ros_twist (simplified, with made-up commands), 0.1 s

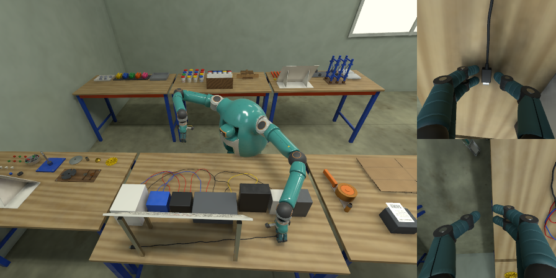R 379 -251 992, 3 -4 -100, 72 70 -1, 21, tips 0 -20 145, 12 18 147, -12 19 146. L 420 660 880, -4 6 -100, -62 -78 -2, 25, tips 0 22 146, 12 -21 147, -12 -20 147. Base. Camera 1003 818 1966, -49 -60 -63, -75 66 -4

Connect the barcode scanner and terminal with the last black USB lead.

right_twist: {linear: {x: 0.000, y: 0.000, z: 0.000}, angular: {x: 0.00, y: 0.00, z: 0.00}}
right_gripper: {position: 0.021}
right_thumb: {thumb_x: 0.000, thumb_y: 0.000, thumb_z: 0.000}
right_index: {index_x: 0.000, index_y: 0.000, index_z: 0.000}
right_middle: {middle_x: 0.000, middle_y: 0.000, middle_z: 0.000}
left_twist: {linear: {x: 0.001, y: 0.001, z: -0.014}, angular: {x: 0.00, y: 0.00, z: 0.00}}
left_gripper: {position: 0.025}
left_thumb: {thumb_x: 0.000, thumb_y: 0.000, thumb_z: 0.000}
left_index: {index_x: 0.000, index_y: 0.000, index_z: 0.000}
left_middle: {middle_x: 0.000, middle_y: 0.000, middle_z: 0.000}
cmd_vel: {linear: {x: 0.000, y: 0.000}, angular: {z: 0.00}}
